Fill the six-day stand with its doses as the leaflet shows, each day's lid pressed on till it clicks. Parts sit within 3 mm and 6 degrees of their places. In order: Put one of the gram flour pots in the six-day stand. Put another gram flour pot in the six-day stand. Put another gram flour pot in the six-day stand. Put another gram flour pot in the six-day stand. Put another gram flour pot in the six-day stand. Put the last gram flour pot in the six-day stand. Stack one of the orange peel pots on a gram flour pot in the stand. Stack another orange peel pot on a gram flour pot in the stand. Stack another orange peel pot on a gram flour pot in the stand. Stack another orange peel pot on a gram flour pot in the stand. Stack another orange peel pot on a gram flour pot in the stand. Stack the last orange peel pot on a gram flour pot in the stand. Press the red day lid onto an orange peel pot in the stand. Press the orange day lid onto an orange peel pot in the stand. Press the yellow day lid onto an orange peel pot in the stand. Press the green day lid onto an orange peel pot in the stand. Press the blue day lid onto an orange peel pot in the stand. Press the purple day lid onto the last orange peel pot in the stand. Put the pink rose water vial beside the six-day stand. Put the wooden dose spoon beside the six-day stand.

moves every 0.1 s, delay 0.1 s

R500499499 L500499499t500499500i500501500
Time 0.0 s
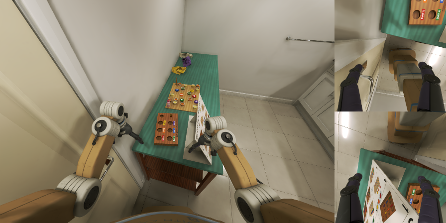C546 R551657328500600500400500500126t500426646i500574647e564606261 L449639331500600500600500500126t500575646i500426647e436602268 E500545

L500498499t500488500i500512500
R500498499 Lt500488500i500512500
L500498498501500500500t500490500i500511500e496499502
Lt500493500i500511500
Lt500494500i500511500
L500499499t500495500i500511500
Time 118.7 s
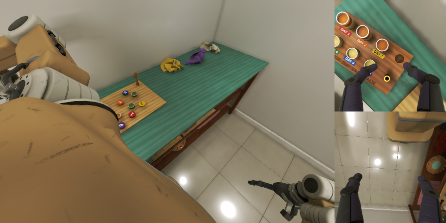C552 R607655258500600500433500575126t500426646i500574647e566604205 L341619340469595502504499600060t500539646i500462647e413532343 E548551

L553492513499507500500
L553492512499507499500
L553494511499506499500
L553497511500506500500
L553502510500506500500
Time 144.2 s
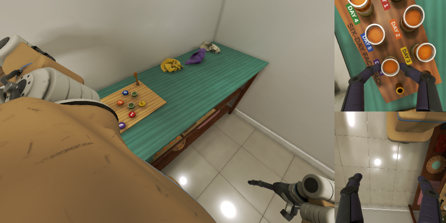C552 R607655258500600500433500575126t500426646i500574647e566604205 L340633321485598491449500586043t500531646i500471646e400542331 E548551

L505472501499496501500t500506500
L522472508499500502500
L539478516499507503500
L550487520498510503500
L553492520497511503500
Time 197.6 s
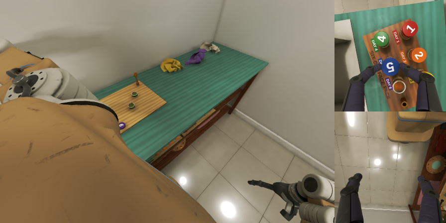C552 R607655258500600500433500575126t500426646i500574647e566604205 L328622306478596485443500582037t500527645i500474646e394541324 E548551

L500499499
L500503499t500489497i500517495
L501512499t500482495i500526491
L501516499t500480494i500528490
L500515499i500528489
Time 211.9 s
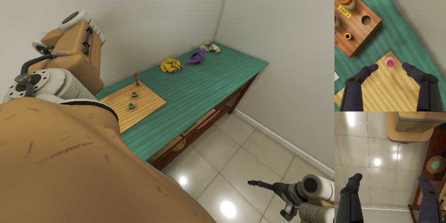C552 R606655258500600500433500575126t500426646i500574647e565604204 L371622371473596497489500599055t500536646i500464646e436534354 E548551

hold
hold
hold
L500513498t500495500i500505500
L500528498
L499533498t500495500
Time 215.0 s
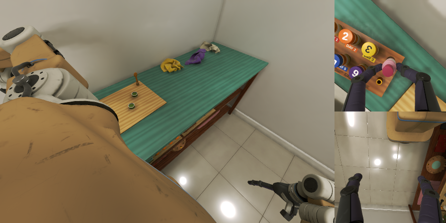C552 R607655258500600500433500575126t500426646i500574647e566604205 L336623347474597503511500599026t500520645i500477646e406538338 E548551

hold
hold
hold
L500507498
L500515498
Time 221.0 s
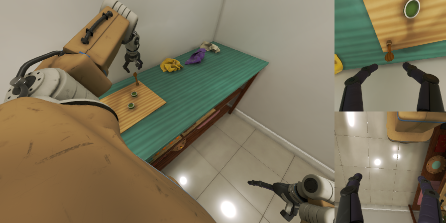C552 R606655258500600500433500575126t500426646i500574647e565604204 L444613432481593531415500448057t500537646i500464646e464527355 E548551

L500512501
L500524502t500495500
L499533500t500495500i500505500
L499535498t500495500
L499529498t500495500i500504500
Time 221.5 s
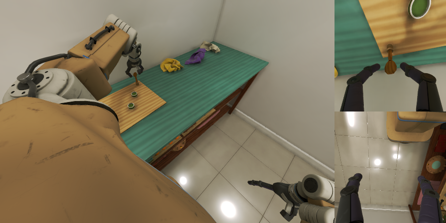C552 R606655258500600500433500575126t500426646i500574647e565604204 L444626434480593530415499448044t500530646i500470646e462537356 E548551

L500519498t500495500i500504500
L500507497t500495500i500504500
Lt500495500i500504500
Lt500495500i500504500
Lt500495500i500504500
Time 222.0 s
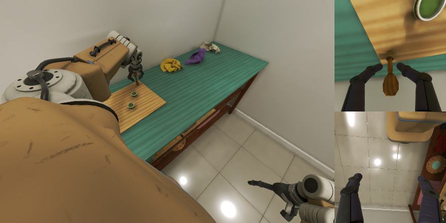C552 R606655258500600500433500575126t500426646i500574647e565604204 L444633434481593531415500448030t500522646i500475646e458548356 E548551

Lt500495500i500504500
Lt500495500i500504500
Lt500495500i500504500
Lt500495500i500504500
Lt500495500i500504500
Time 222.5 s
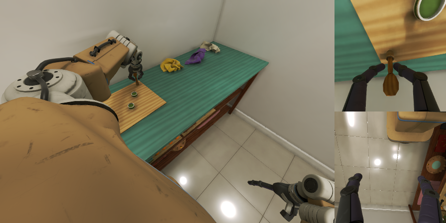C552 R606655258500600500433500575126t500426646i500574647e565604204 L444633434481593531415500448016t500514646i500481646e458547356 E548551

Lt500495500i500504500
Lt500495500i500504500
Lt500501500i500504500
Lt500497499i500503499
Lt500493496i500509496
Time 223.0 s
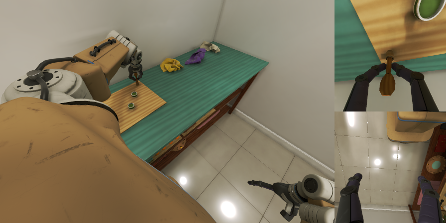C552 R606655258500600500433500575126t500426646i500574647e565604204 L444633434481593531415500448009t500511647i500485647e458547356 E548551

Lt500488495i500514494
Lt500489495i500514494
Lt500489495i500514494
Li500515494
L501496496
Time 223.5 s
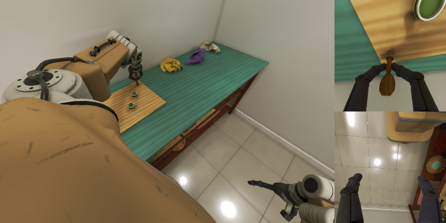C552 R606655258500600500433500575126t500426646i500574647e565604204 L444633434481593531415500448006t500509646i500486646e458547356 E548551

L501495495
hold
hold
L500482497
L499467494
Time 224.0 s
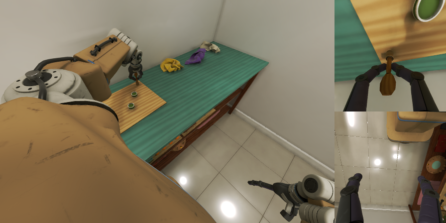C552 R606655258500600500433500575126t500426646i500574647e565604204 L444632433481593531415500448006t500509646i500486646e460546356 E548551

L490463482
L479469469500499501500
L471476460500498500500e519467493
L467483456499497500500e514476493
L466488455e506481495
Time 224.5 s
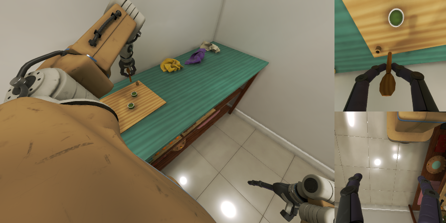C552 R606655258500600500433500575126t500426646i500574647e565604204 L435617421481593532416501446006t500509646i500486646e469525354 E548551

L466490455499498501500
L466490455499498501500
L464490455499497500500
L464491456
L463491456499498500500
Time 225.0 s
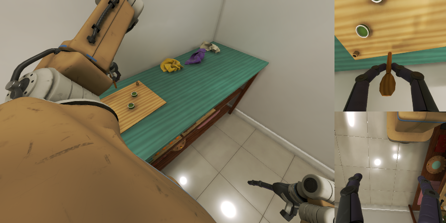C552 R606655258500600500433500575126t500426646i500574647e565604204 L416612398479593530418500443006t500509646i500486646e470516352 E548551

L464492458499498501500
L463492458500498501500
L463493458500498500500
L463494459500498500500
L462494459499498500500
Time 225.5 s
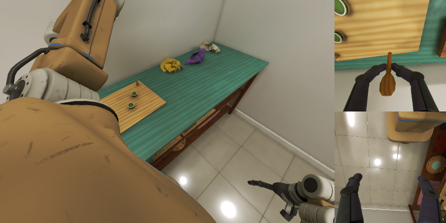C552 R606655258500600500433500575126t500426646i500574647e565604205 L397609376478593530420500441006t500509646i500486646e458512352 E548551

L461494459499498500500
L461495460500498500500
L461496460500498500500
L461496461500498500500
L459496461500498500500
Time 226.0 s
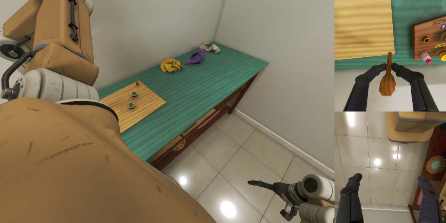C552 R606655258500600500433500575126t500426646i500574647e565604205 L376607355477593528422500438006t500509646i500486646e438513350 E548551

L459497463500498500500
L459499463501498500500
L463507465501498501500e461519482
L468517470500498501500
L481525482
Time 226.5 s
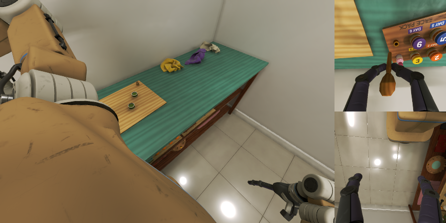C552 R607655258500600500433500575126t500426646i500574647e566604205 L355609337476593527424500435006t500509646i500486646e415522343 E548551

L493527494
L499518498
hold
L501499498
hold
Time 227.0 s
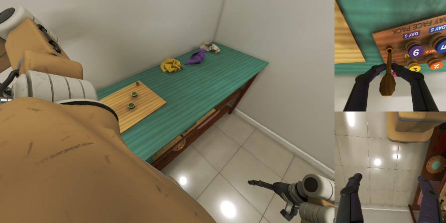C552 R607655258500600500433500575126t500426646i500574647e566604205 L352618334476593527424500435006t500509646i500486646e408529339 E548551

L500499499500499500500
L499502500500496500500
L499506502501492500500
L500507501500492500500
L500507500500493500500
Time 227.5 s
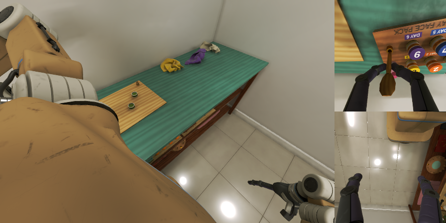C552 R607655258500600500433500575126t500426646i500574647e566604205 L352620335474593526430500429006t500509646i500486646e409528340 E548551

L500507500
L500508499
L500510498
L500513499
L500515499
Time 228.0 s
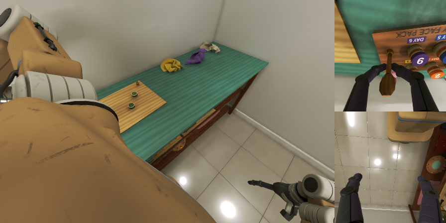C552 R607655258500600500433500575126t500426646i500574647e566604205 L352626335473593524433500426006t500509646i500486646e409529340 E548551

L500514499
L500508499
hold
hold
hold
L501499499500504500500
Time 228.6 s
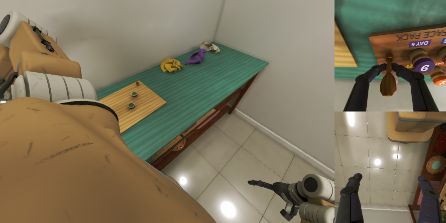C552 R607655258500600500433500575126t500426646i500574647e566604205 L351631335472593524433499426006t500509646i500487646e407532339 E548551

L501499499500508500500
L501499498500510500500
L501498498500509499500
L501498499500506499500
hold
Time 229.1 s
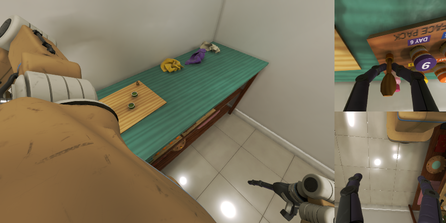C552 R607655258500600500433500575126t500426646i500574647e566604205 L352631335476593527424499435006t500509646i500487646e406534338 E548551

hold
L501499499501500500500
L500499499
hold
hold
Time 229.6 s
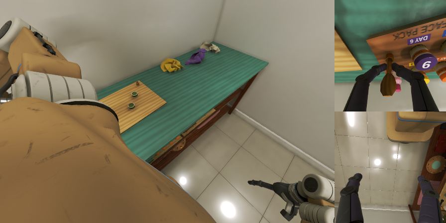C552 R607655258500600500433500575126t500426646i500574647e566604205 L351631335476593528423500436006t500509646i500487646e405535338 E548551

L500498499t500492497i500511496
L500497499t500497499i500504499
L501496498t500501500i500499500
L500496498t500503500i500497500
L500496499t500504500i500495500
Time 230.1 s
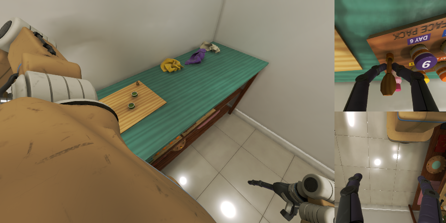C552 R607655258500600500433500575126t500426646i500574647e566604205 L352631335477593528423500436008t500511646i500486646e406534338 E548551

L500495499t500520499i500482500
L500494499t500520499
L500492498t500515500i500489500
L500486498t500505500
L500477499
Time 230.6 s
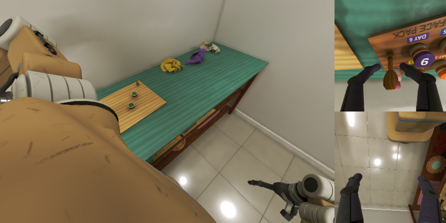C552 R607655258500600500433500575126t500426646i500574647e566604205 L352628335477593528423500436045t500531646i500469646e406533338 E548551

L500464499
L500455499
L500456498e507484503
L500465498e504484500
L499480499e501491499
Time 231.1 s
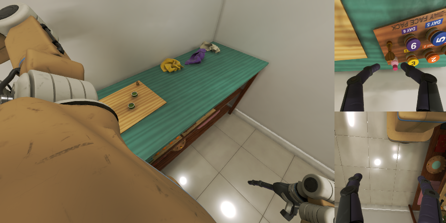C552 R607655258500600500433500575126t500426646i500574647e566604205 L352610335476593528423499436047t500532646i500468646e410527340 E548551

L499492499e500496499
Le500499500
hold
hold
hold
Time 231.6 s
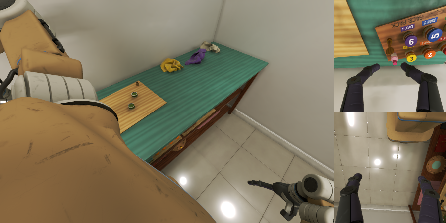C552 R607655258500600500433500575126t500426646i500574647e566604205 L351606335477593528423500436047t500532646i500469646e410524340 E548551

hold
L500499499
L499500499
hold
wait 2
L508495509t500512500i500488500e510484503
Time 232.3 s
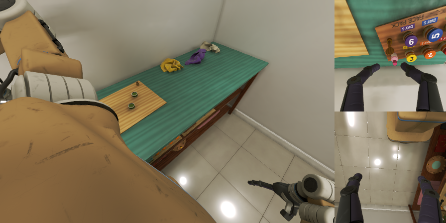C552 R607655258500600500433500575126t500426646i500574647e566604205 L351606335477593528423500436047t500532646i500469646e410524340 E548551

L517491520e520472507
L525487528499500499500i500490500
L529485532
L529485534
L530485536499500499500
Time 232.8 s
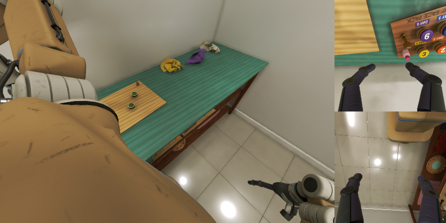C552 R607655258500600500433500575126t500426646i500574647e566604205 L362601348477593528423500437070t500544646i500457647e421513344 E548551

L530485535
L529486533499500499500
L525487528
L519490521
L510494511
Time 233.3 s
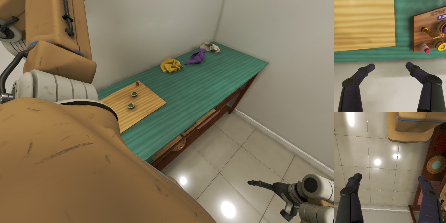C552 R606655258500600500433500575126t500426646i500574647e565604205 L377595366478594526423499436071t500544646i500457647e439504347 E548551

hold
hold
hold
hold
hold
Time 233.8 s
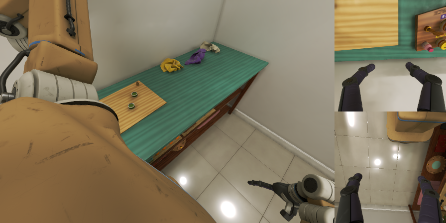C552 R606655258500600500433500575126t500426646i500574647e565604205 L378594368478594526423500436071t500544646i500457647e442504347 E548551

hold
hold
hold
hold
hold
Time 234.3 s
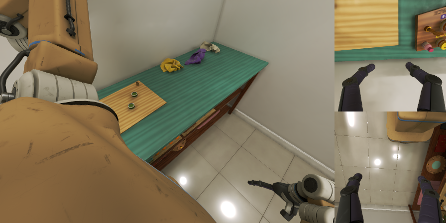C552 R606655258500600500433500575126t500426646i500574647e565604205 L378594368478594526423500436071t500544646i500457647e442504347 E548551

done
